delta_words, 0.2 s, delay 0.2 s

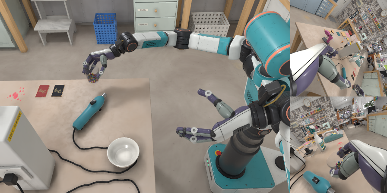R -241 691 745, -33 52 -79, -94 -9 33, 52, tips 16 12 123, 20 79 123, 4 79 123, -13 76 119, -28 74 108. L 117 449 341, -76 17 62, 52 -40 75, 93, tips 15 10 122, 21 -103 119, 4 -105 123, -13 -106 119, -28 -101 98. Camera 1673, 0 75 66, 100 0 0

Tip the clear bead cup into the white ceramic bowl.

R right 30 up 31 near 87 tipaway 9 ccw 7 tipleft 5 close 15t499523495i500487499m500491498r500496499l500500500 L right 0
